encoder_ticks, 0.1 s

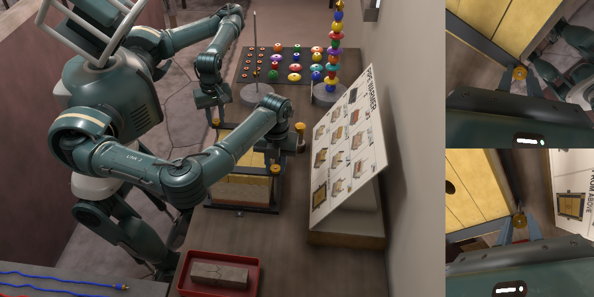R joints 96 24 -92 86 -84 91 156, 500 -84 156, 0 1 -100, 100 -8 0, 29. L joints 96 39 -87 134 -82 91 -150, 293 104 156, 0 -1 -100, -91 -42 0, 27. Torso joints 365. Base. Camera 572 -861 955, -20 71 -68, 98 19 -9
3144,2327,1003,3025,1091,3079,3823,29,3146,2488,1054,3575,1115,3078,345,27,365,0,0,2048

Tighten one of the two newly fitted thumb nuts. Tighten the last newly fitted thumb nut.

3144,2325,1002,3022,1090,3082,3822,18,3148,2486,1052,3578,1111,3082,354,18,365,0,0,2048
